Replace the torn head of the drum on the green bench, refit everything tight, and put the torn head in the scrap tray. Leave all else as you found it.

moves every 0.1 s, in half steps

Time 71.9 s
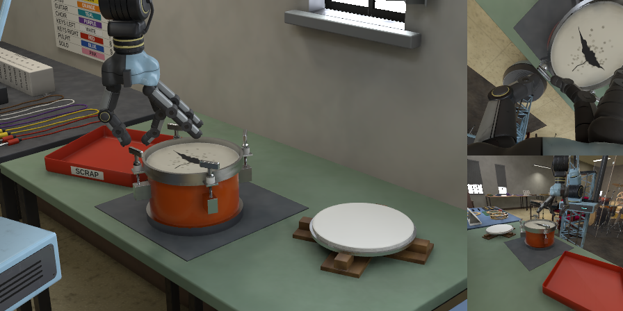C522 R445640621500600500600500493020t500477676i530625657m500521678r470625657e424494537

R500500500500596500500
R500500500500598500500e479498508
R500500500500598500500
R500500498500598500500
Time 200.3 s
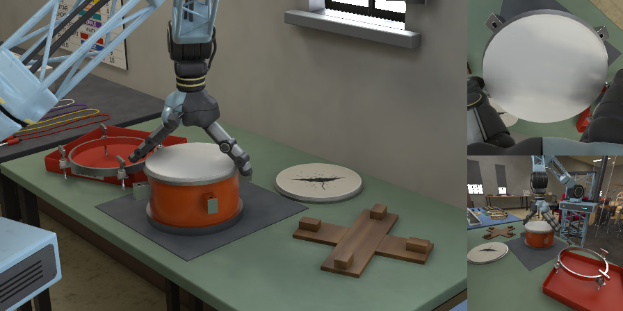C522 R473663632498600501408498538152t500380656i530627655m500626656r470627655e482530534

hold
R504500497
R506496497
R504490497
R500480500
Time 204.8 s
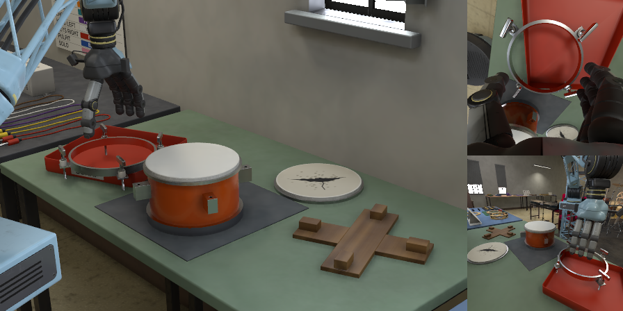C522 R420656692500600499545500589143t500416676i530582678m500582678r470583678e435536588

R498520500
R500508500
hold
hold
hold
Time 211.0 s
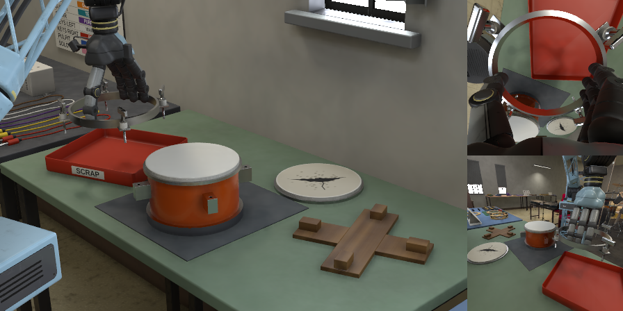C522 R424644687501600501544499590149t500414676i530590676m500586678r470589676e437528581

R542474450
R550482442498498500500
R559490432
R564494427e534468441
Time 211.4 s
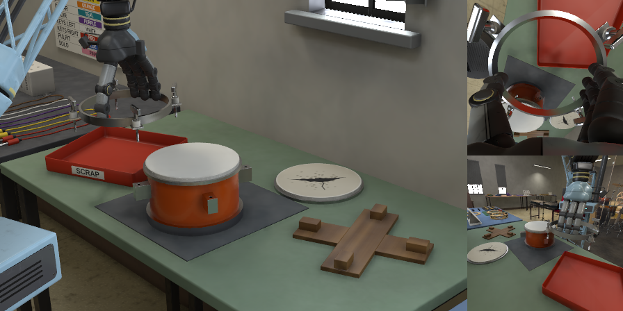C522 R433641676500600501543499590149t500414676i530590676m500586678r470589676e441521571

R571496420
R572496416
R572496416500498500500
R570496416
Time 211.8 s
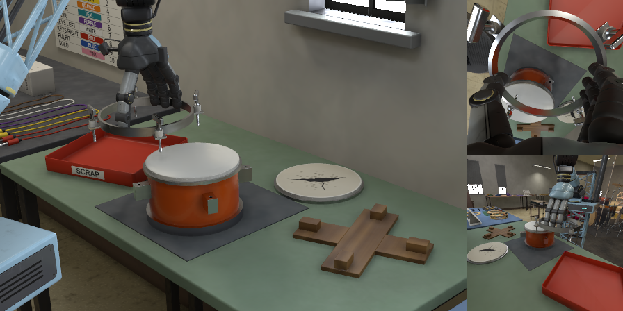C522 R445641662500600501543499590149t500414676i530590676m500586678r470589676e447514558

R572496418e525476438
R569496420498500500500
R564498427
R557496435
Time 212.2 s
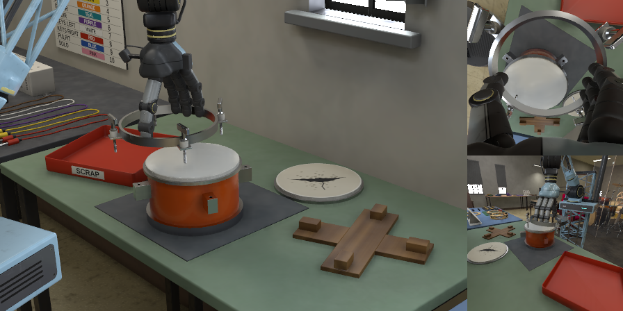C522 R461641644500600501542499591149t500414676i530590676m500586678r470589676e451509546

R547498445
R542498452
R534496463
R527496471
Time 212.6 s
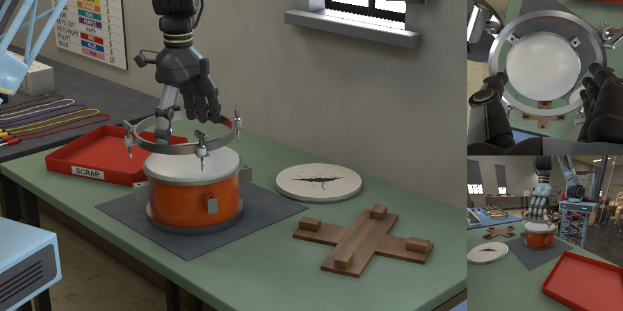C522 R469641634500600501542499591149t500414676i530590676m500586678r470589676e452507539

R518498478
R512498486
R505496493
hold
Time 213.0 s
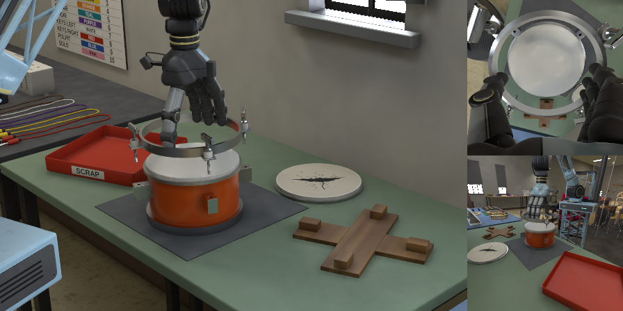C522 R472641631500600501543499591149t500414676i530590676m500586678r470589676e452506537

R500496500500498500500
hold
hold
hold
R500498498
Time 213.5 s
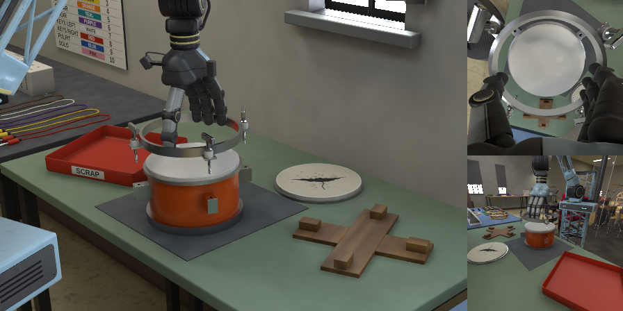C522 R472641631500600501542499591149t500414676i530590676m500586678r470589676e453506537

R502500498500502500500
R502508498e510506500
R502516498
R500526498
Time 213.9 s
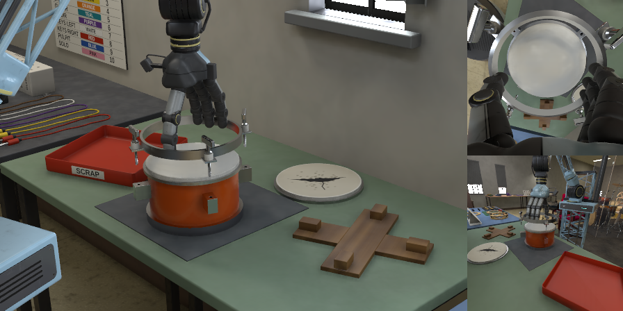C522 R472642631500600501542499591149t500414676i530590676m500586678r470589676e454507537

R498534500
R498552500
R500566500
R500548498
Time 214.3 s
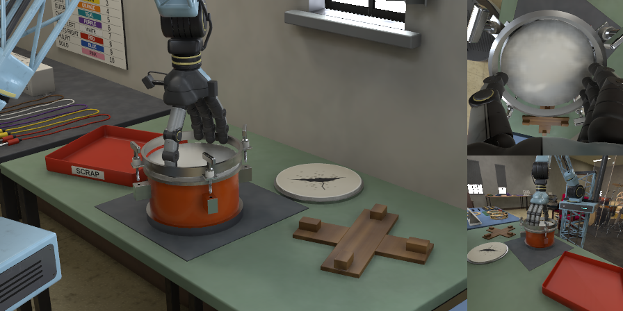C522 R472651630500600500543500590149t500414676i530590676m500586678r470589676e457511541

R500514500
Rt500489498i500507498m500497501r500507498
Rt500492499m500495502r500508497
R500510498t500493500i500508497m500494503r500509497
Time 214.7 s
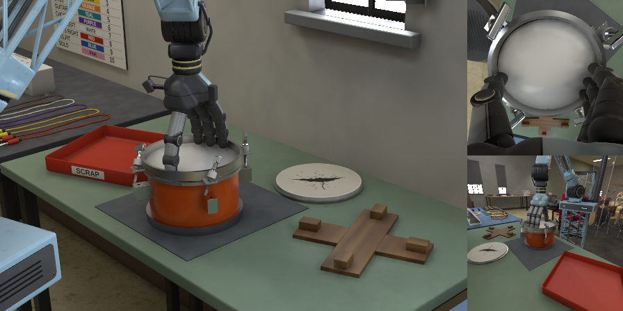C522 R472653631500600500542500591151t500413677i530588677m500587678r470588677e458512542

Rt500488496i500512495m500494503r500512495
Rt500481492i500515493m500493503r500514494
Rt500474486i500517492r500517492
hold
R500510498t500498497i500494501m500498499r500494501
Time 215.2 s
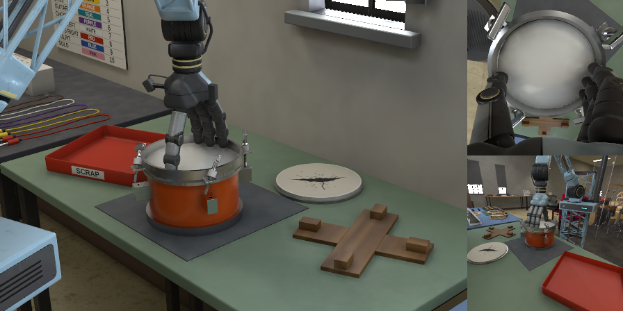C522 R472653631500600500542500591150t500413678i530588677m500586679r470588677e457512542

R500504498t500502498i500493501m500497499r500493501
R500500500t500501498
R500498500t500504499i500495500m500495500r500495500
R502496502t500505500i500497500
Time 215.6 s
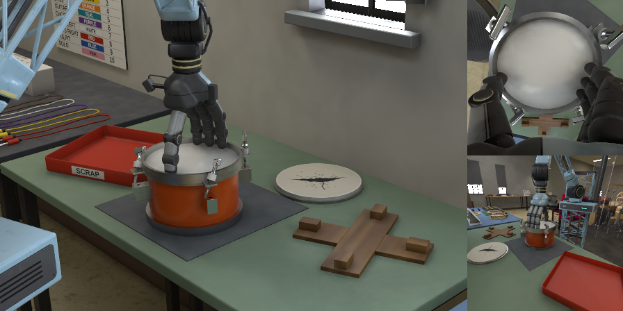C522 R472653631500600500542500591146t500413676i530581678m500583678r470581678e457511542

R502496502t500505500r500499500
R502494502t500511504i500494502m500494502r500494502
R500498502t500522505i500488503m500488503r500488503
Rt500500499i500501500m500501500r500501500
